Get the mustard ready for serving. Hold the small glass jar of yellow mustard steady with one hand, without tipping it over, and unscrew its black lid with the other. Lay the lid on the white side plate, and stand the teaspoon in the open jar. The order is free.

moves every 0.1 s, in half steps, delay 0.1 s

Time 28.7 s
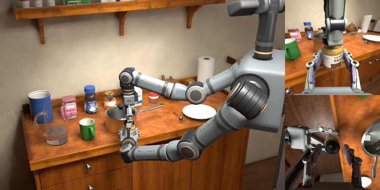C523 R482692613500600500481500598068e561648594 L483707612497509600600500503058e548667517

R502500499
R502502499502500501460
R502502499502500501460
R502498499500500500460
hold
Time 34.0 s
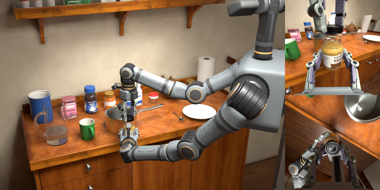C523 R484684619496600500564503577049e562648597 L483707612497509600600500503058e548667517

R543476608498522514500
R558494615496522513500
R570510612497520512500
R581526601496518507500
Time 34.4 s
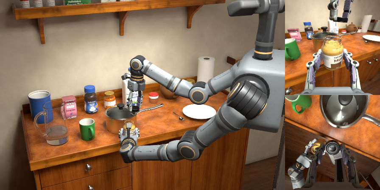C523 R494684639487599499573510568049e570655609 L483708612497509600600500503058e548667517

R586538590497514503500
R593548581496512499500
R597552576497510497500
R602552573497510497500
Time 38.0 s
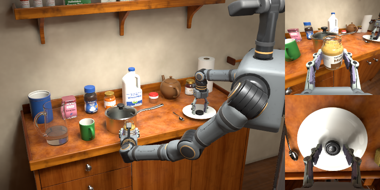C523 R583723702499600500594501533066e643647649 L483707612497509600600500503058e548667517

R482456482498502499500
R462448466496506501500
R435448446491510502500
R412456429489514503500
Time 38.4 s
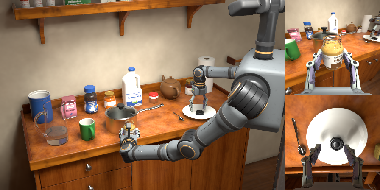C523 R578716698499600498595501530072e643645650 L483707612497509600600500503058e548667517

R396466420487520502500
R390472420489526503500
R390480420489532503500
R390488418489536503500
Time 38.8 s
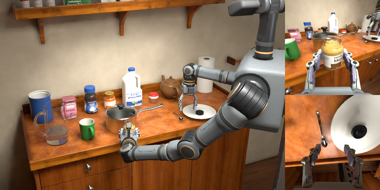C523 R558711684497600491599505516072e629656645 L483707612496509600600500504058e548667517

R391496416489540503500
R392500414489542501500
R392504412487544500500
R395504409487546500500
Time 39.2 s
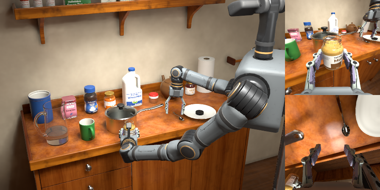C523 R539711670493599485599505490072e612664636 L483707612496509600600500504058e548667517

R398498408489548503500
R401490405488550505500
R405478404490550507500
R408468402487552509500
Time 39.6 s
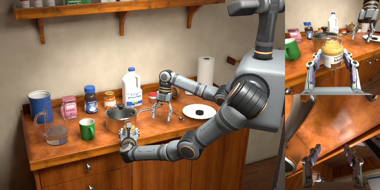C523 R518710651485597481590505457072e599668626 L483707612497509600600500504058e548667517

R413452406488552513500
R417440407487554515500
R423430407485554516500
R427426406483554516500
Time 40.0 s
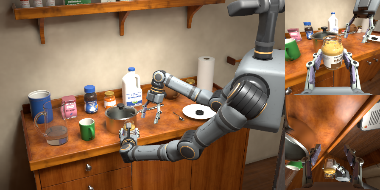C523 R503700635470593480570508429072e592670616 L483707612497509600600500503058e548667517

R432422405481552515500
R436426406481552515500
R438442413482546513500
R443466423483538510500
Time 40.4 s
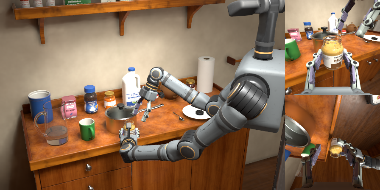C523 R493689621458589482547504412072e586671603 L483707612497509600600500503058e548667517

R452502444488524507500
R461528464
R476536483498504501500
R486524492499502502460
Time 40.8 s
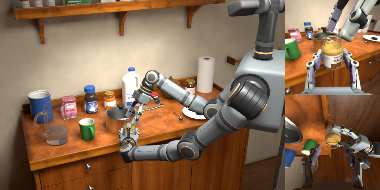C523 R484692613454587481537500407072e583670596 L483707612497509600600500504058e548667517

R496510499499500502460
R502502499502500501460
R504500499500500500460
R502498499500500500460
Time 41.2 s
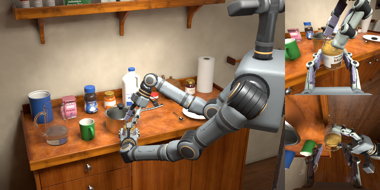C523 R484693613453586482537500407044e583670595 L483707612497509600600500503058e548667517

R502498499500500500460
R502498499500500500490
R502498499500500500490
R502498499500500500490
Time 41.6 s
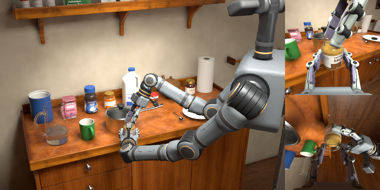C523 R484693613453586482537500407044e583670596 L483707612497509600600500504058e548667517

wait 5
L503494497500500500530
hold
hold
hold
L505498497
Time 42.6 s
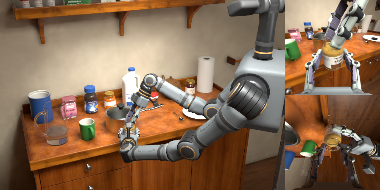C523 R484694613453587482537500407044e583670596 L483707612497509600600500503072e548667517

hold
L504498495
L505494483
R502494499 L504490466
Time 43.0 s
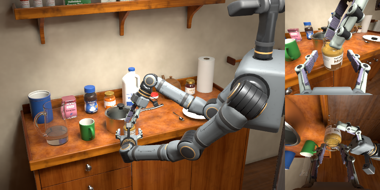C523 R484694613453587482537500407044e583670596 L483707612497509600600500503088e548668516

R501490502500504500500 L506484437
R501482511502508501500 L506478414500496500500
R498462529501520502500 L506476406496490499500
R497440547501530502500 L505472410490482497500
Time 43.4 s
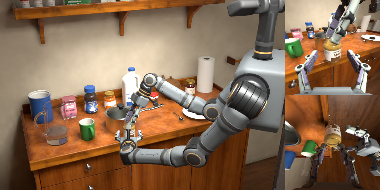C523 R483692615453587484532501405044e582670596 L483704599494511599600499506088e557675508

R494420565499538502500 L506468423487474496500
R492412577499540502500 L503468432482468497500
R488414586500536500500 L503466438480464496500
R486418590500532500500 L501466440481462494500
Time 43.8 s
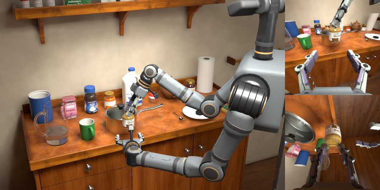C523 R482679626450586494512500401044e578665604 L484700587480520596598499521088e572681500

R481426594500530500500 L501468440483464495500
R480432596501528502500 L500470442483466495500
R479444602501528502500 L501476452487472496500
R480454605501528502500 L501482467490480497500
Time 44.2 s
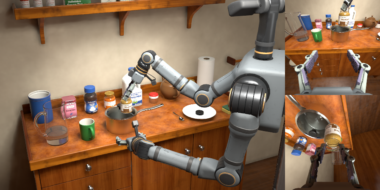C523 R478667643450586503494500400044e572655614 L484695577461531587591499541088e583683498

R482470611502528501500 L501490482
R485482614502530501500 L500494492498496499500
R492500614502532501500
R499514612501534502500 L502498499
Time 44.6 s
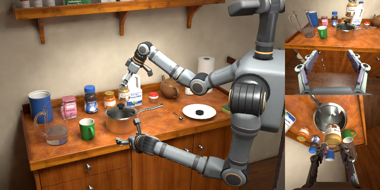C523 R474663666452587513474500403044e569644623 L483693574456535583588500547088e585683498

R511530607501534502500
R522540604502534501500
R534552597502536501500
R542556591502536501500
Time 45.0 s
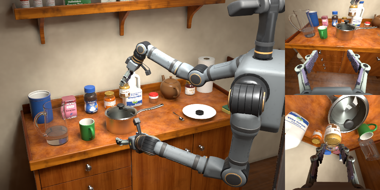C523 R476669683454586521457500410044e570638629 L484693574456535583588500547088e585683498

R551560583502538501500
R554558574500534500500
R548546556500528500500
R537532538500520500500
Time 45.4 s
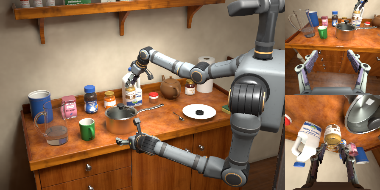C523 R485681700461586532437499423044e573638633 L484693574456535583588500547088e585683498

R522516517
hold
hold
hold
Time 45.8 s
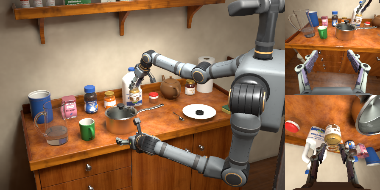C523 R487683702462586534433499426044e574639634 L484693574456535583588500547088e585683498

hold
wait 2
R504494493
L502498499
R502494492
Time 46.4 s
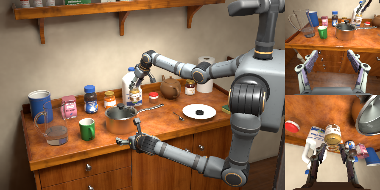C523 R487683702462586534433500426044e574639634 L484693574456535583588500547088e585683498

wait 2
L501498496
hold
R504498495 L501502496
R504510495e496510499 L501514496e498516501
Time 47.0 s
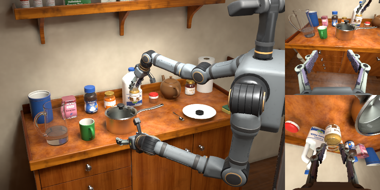C523 R487683702462586533433499426044e574639634 L484693574456535583588500547088e585683498

R504530495e494528498 L503534497e498534501
R504548495e494542498 L503552497e498550501
R503558497e494546498 L501560498e498552499
R503552497e496544499 L501556498e496550501
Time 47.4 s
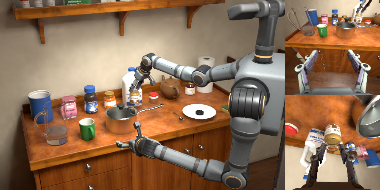C523 R487690702462586533433500426044e574646633 L484700574456535583588500547088e585689498

R504546495e496542499 L501548496e496550501
R504536495e496542499 L503542497e498548501
R506526495e496540501 L503532497e497548503
R504512495
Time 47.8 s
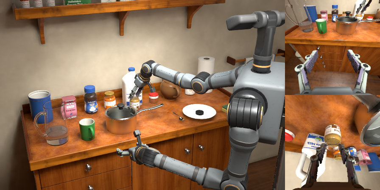C523 R487700702462586533433500426044e574655633 L484710574456535583588500547088e585698498

R503500497
hold
hold
hold
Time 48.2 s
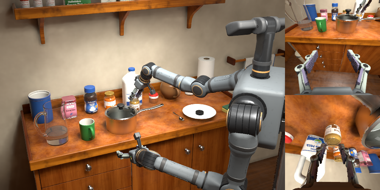C523 R487700702462586533433499426044e574656634 L484711574456534583588500547088e585700498

L501498496
R504498495
R503502497
R504510495
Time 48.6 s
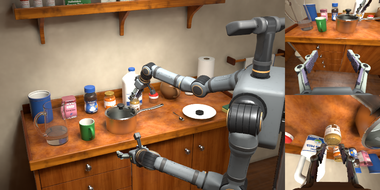C523 R487701702462586533433500426044e574656633 L484711574456535583588500547088e585700498

R501518496
R502524494
R501522496
R503516497
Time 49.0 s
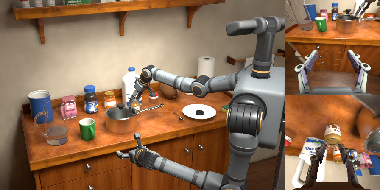C523 R487706702462586533433499426044e574656633 L484711574456535583588500547088e585700498

R503508497
R506502495
R504498495
hold
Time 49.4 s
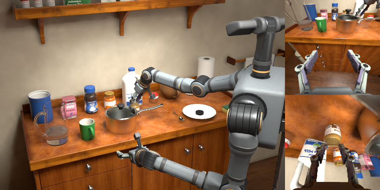C523 R487707702462586534433500426044e573656633 L484711574456535583588500547088e585700498

hold
hold
R504500495500502500522
hold
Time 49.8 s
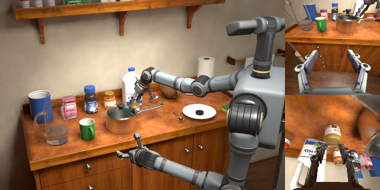C523 R487708702462586534433500426047e573656633 L484711574456535583588500547088e585700498

hold
R503496497500500500500
hold
hold
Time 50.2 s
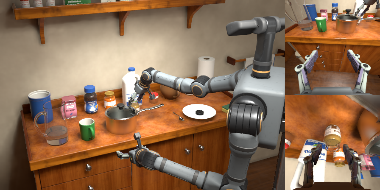C523 R487708702462586534433500426066e573656633 L484711574456534583588500547088e585700498

R503492497
R506482495
R515468492498500499500
R533450487493502496500
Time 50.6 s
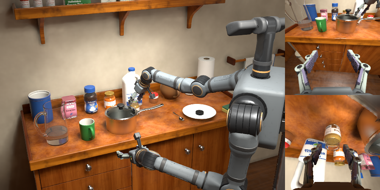C523 R487705702463586534433500426066e574657633 L484711574456535583588500547088e585700498

R556446485486506492465
R582458489477510487500
R604486493472514483500
R615520500468518482500
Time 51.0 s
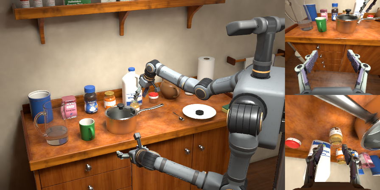C523 R499698700470592525429496430048e580661637 L484711574456534583588500547088e585700498

R615546506468522482500
R613562514468528482500
R611562518470532481500
R616552515471532479500
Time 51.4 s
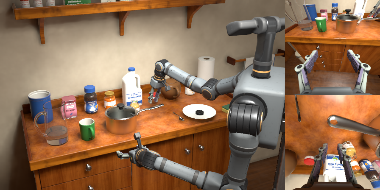C523 R521709703484598509416491446031e589663642 L484711574456535583588500547088e585700498

R621538508473530478500
R621522498474522474500
R614512489476514474500
R590504484481506478500
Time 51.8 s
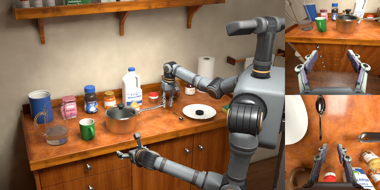C523 R542714703499600495409497458031e598664646 L484711574456534583588500547088e585700498

R560500486486502483500
R530498490
R512496493
hold
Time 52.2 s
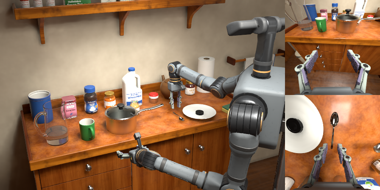C523 R547714702504599490409500458031e600664647 L484711574456535583588500547088e585700498

hold
hold
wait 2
R499498498
hold
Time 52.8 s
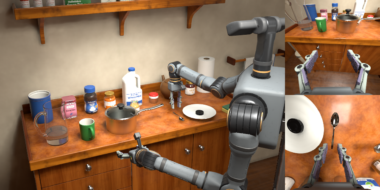C523 R547714702504599490409500458031e600664647 L484711574456535583588500547088e585700498

hold
hold
R501508498500502500500
R500520500500504500492
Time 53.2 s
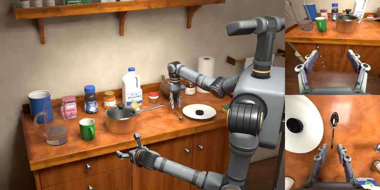C523 R547715702504599490409500459031e600664647 L484711574456534583588500547088e585700498

R498538501500508500500
R497548503500510500500
R497548503502510501500
R499538502
